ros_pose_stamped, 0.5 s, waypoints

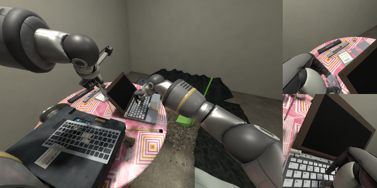R 732 211 75, 0 0 -100, 36 93 0, 7, tips 13 25 105, 13 53 106, 6 37 62, -8 34 55, -18 33 50. L 610 331 232, 34 -14 -93, -8 -99 12, 7, tips 13 -25 104, 13 -51 105, 5 -38 52, -9 -36 47, -18 -35 43. Camera 369 35 460, 72 32 -61, 40 -91 0
right_pose: {position: {x: 0.7320, y: 0.2106, z: 0.0753}, orientation: {x: 0.185, y: 0.983, z: -0.002, w: 0.000}}
right_gripper: {position: 0.0072}
right_thumb: {thumb_x: 0.0127, thumb_y: 0.0252, thumb_z: 0.1046}
right_index: {index_x: 0.0129, index_y: 0.0531, index_z: 0.1057}
right_middle: {middle_x: 0.0056, middle_y: 0.0368, middle_z: 0.0618}
right_ring: {ring_x: -0.0084, ring_y: 0.0342, ring_z: 0.0552}
right_little: {little_x: -0.0181, little_y: 0.0331, little_z: 0.0501}
left_pose: {position: {x: 0.6101, y: 0.3310, z: 0.2316}, orientation: {x: 0.982, y: -0.029, z: 0.176, w: 0.065}}
left_gripper: {position: 0.0067}
left_thumb: {thumb_x: 0.0126, thumb_y: -0.0255, thumb_z: 0.1041}
left_index: {index_x: 0.0129, index_y: -0.0512, index_z: 0.1053}
left_middle: {middle_x: 0.0055, middle_y: -0.0383, middle_z: 0.0523}
left_ring: {ring_x: -0.0087, ring_y: -0.0361, ring_z: 0.0472}
left_little: {little_x: -0.0183, little_y: -0.0347, little_z: 0.0430}

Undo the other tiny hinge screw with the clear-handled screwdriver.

right_gripper: {position: 0.0070}
right_thumb: {thumb_x: 0.0130, thumb_y: 0.0258, thumb_z: 0.1042}
right_index: {index_x: 0.0127, index_y: 0.0533, index_z: 0.1058}
right_middle: {middle_x: 0.0056, middle_y: 0.0367, middle_z: 0.0619}
right_little: {little_x: -0.0179, little_y: 0.0332, little_z: 0.0502}
left_pose: {position: {x: 0.6149, y: 0.2682, z: 0.2389}, orientation: {x: 0.959, y: -0.221, z: 0.178, w: 0.018}}
left_gripper: {position: 0.0000}
left_thumb: {thumb_x: 0.0148, thumb_y: -0.0493, thumb_z: 0.0942}
left_index: {index_x: 0.0177, index_y: -0.0277, index_z: 0.0943}
left_middle: {middle_x: 0.0054, middle_y: -0.0383, middle_z: 0.0523}
left_ring: {ring_x: -0.0090, ring_y: -0.0355, ring_z: 0.0469}
left_little: {little_x: -0.0178, little_y: -0.0340, little_z: 0.0438}
